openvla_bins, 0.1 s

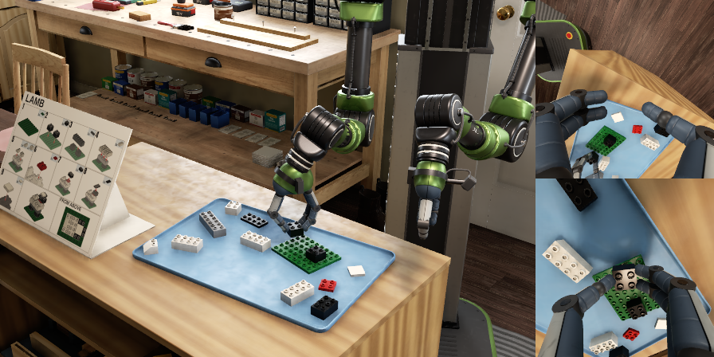R 60 104 1567, 4 89 46, 94 -19 28, 25, tips 0 -21 144, 12 21 146, -12 22 146. L 312 104 1378, 1 90 43, -30 41 -86, 42, tips 0 30 130, 12 -29 131, -12 -29 131. Base. Camera 827, -1 -90 -43

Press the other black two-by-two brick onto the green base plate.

129 131 126 128 118 123 21 128 128 128 128 128 128 128 128 128 128 128 128 128 128 128 85 128 128 128 128 128 128 128 128 128 128 128 128
